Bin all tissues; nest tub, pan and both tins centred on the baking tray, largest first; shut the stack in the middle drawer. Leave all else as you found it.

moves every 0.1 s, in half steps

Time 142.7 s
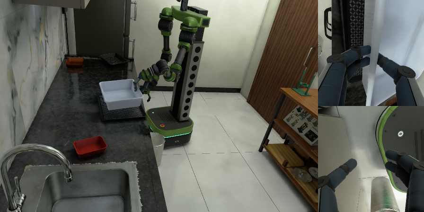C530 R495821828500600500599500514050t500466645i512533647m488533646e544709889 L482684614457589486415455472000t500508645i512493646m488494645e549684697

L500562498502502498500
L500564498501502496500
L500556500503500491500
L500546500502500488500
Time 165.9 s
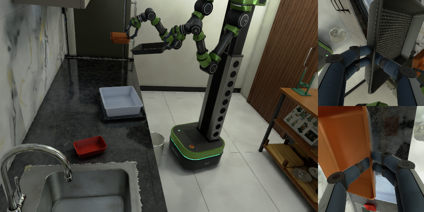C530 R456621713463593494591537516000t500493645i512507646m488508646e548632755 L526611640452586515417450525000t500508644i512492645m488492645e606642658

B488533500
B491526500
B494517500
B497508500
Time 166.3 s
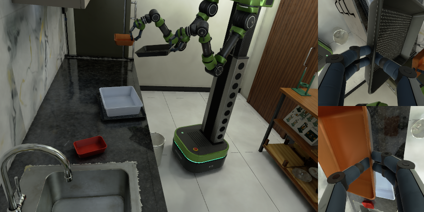C530 R463621706463593494591537516000t500493645i512507646m488508646e556632746 L533611632452586515417450526000t500508644i512492645m488492645e615642649

B502504499
B507508496
B513516493
B519525490
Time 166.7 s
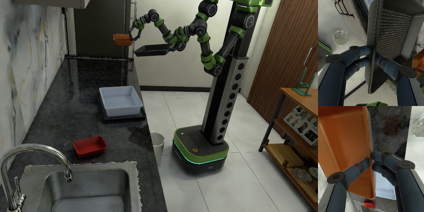C530 R461621706463593494592537514000t500493645i512507646m488508646e556632743 L530610631452587515418450527000t500508644i512492645m488492645e613642645

R506496487500500502500 B525532487
R506496487 B529538484
B534543482
B538548480
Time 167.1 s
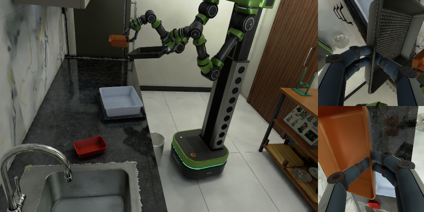C530 R455621692462593496592538510000t500493645i512507646m488508646e551632729 L520611615453586518419450530000t500508644i512492645m488492645e604642628

B541552479
B543554477
B545556476
B546557476
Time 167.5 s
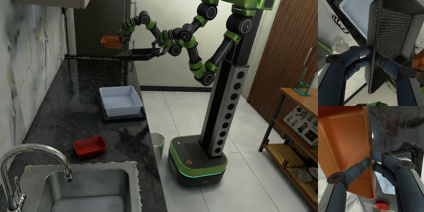C530 R446621680462593498593538505000t500493645i512507646m488508646e544632708 L506611599454586520421450535000t500508644i512492645m488492645e590642604

B545557477
B544556477
B543554478
B540550479
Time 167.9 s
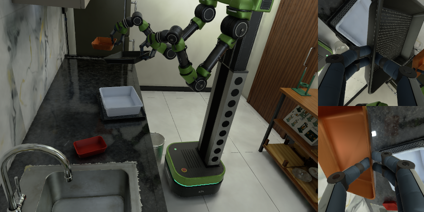C530 R433621663462593501593538498000t500493645i512507646m488508646e534632687 L488611577456586524424450541000t500508644i512492645m488492645e573642580

B536545481
B532540483
B528535485
B522529488
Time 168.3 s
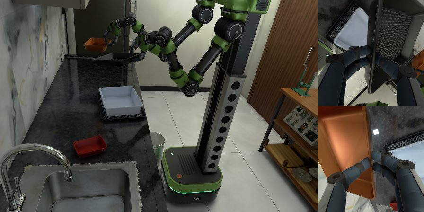C530 R424621654463593503592538493000t500493645i512507646m488508646e526632671 L475611565457586526426450544000t500508644i512492645m488492645e560642563

B516522491
B511514494
hold
hold
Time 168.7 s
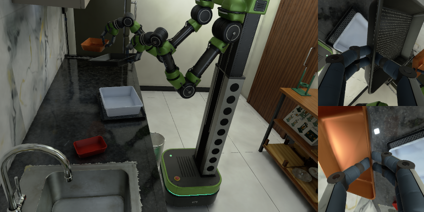C530 R422621650463593504592538492000t500493645i512507646m488508646e523632666 L471611562457586527426450545000t500508644i512492645m488492645e554642557

hold
hold
hold
hold
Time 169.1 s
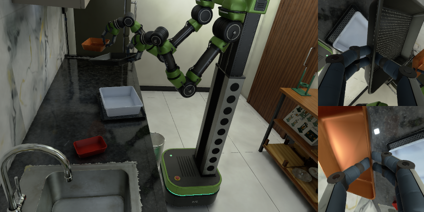C530 R422621652462593503592538492000t500493645i512507646m488508646e523632666 L471611563457586526427450546000t500508644i512492645m488492645e555642557

hold
hold
hold
hold
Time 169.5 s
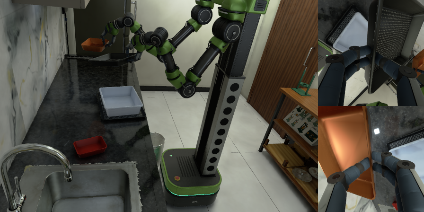C530 R422621651463593503592538492000t500493645i512507646m488508646e523632666 L471611562457586527426450545000t500508644i512492645m488492645e555642557

hold
hold
hold
L496544515500516502500
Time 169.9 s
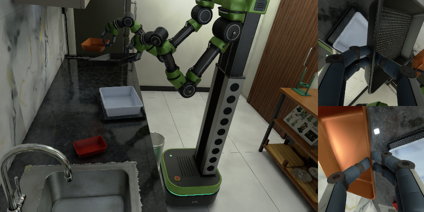C530 R422621651463593503592538492000t500493645i512507646m488508646e523632666 L471611563457586527426450546000t500508644i512492645m488492645e555642557

L491588530500530502500
L487630543500542502500
L485640545500546502500
L483644545500548502500
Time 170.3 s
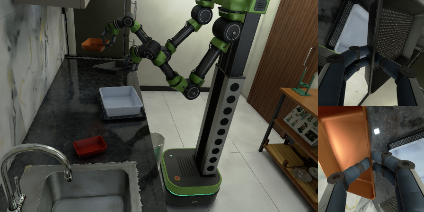C530 R422621651462593503592538492000t500493645i512507646m488508646e523632666 L469628568463587534436450559000t500508644i512492645m488492645e562646560

L483644545502548502500
L481644546502548502500
L483644543502548502500
L483644541500548502500
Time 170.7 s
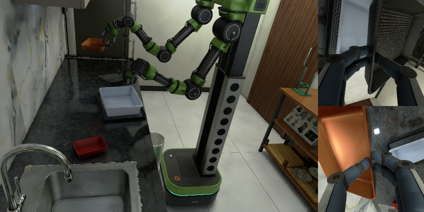C530 R422621651462593503592538492000t500493645i512507646m488508646e523632666 L465655576475587544457450575000t500508644i512492645m488492645e564647563

L486636537500546502500
L491596528500534502500
L497550517
hold
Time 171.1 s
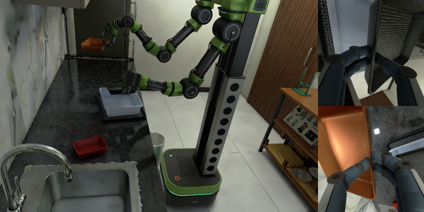C530 R422621651463593503592538492000t500493645i512507646m488508646e523632666 L464670581483587547471450582000t500508644i512492645m488492645e561646563

hold
hold
hold
L502498500
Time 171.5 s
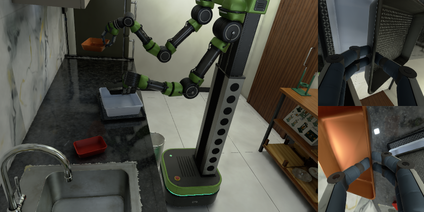C530 R422621651462593503592538492000t500493645i512507646m488508646e523632666 L464670581483587547472450582000t500508644i512492645m488492645e561646563

hold
L504500497
hold
L504498497502500500500
